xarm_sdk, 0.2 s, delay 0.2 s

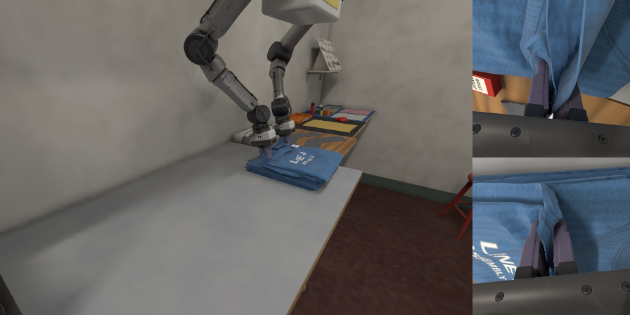R -63 -101 878, 27 0 -96, -96 -1 -27, 9. L -65 98 878, 26 0 -97, -97 0 -26, 9. Base. Camera 367 -921 1232, -54 76 -37, 81 58 0
right.set_servo_cartesian([-62.6, -101.3, 878.4, -164.6, 0.0, -89.2])
right.set_gripper_position(82)
left.set_servo_cartesian([-64.8, 98.4, 877.9, -164.9, 0.1, -89.7])
left.set_gripper_position(84)
base.move(0.0, 0.0, 0.0)

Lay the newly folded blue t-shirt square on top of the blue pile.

right.set_servo_cartesian([-69.9, -101.5, 871.3, -166.5, 0.2, -89.3])
right.set_gripper_position(220)
left.set_servo_cartesian([-68.7, 99.1, 870.8, -166.7, -0.1, -89.5])
left.set_gripper_position(220)
